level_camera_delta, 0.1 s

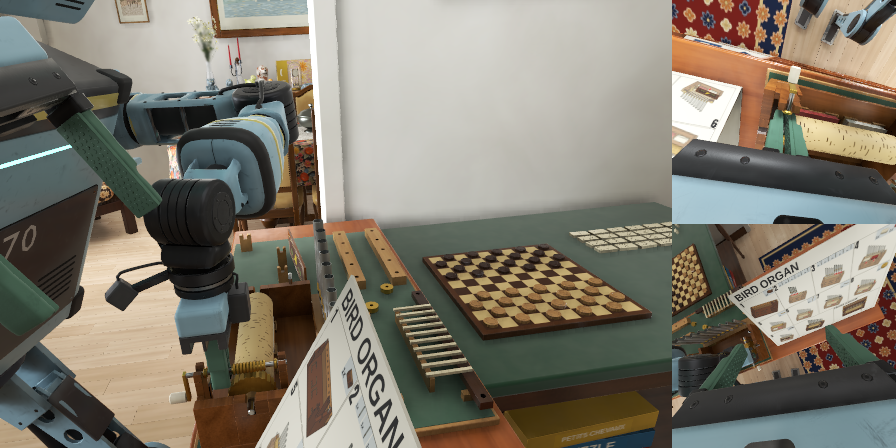R -144 88 227, 50 87 7, -5 11 -99, 110. L -156 348 424, 1 100 0, -14 0 99, 5. Base. Camera 453, -2 36 93, 100 5 0

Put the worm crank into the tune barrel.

R500500500 L500500500500500500517 B500500500
